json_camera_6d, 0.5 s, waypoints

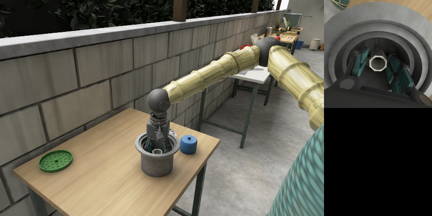R -18 182 882, -4 90 44, -98 -11 15, 58. Camera 622, 4 -90 -44
{"arm": {"position": [-0.018, 0.182, 0.882], "rotation": [-0.188, 0.426, -0.885, -0.981, -0.115, 0.154], "gripper": 0.058}}

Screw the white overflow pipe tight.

{"arm": {"position": [-0.018, 0.182, 0.881], "rotation": [0.744, 0.319, -0.587, -0.667, 0.307, -0.679], "gripper": 0.058}}
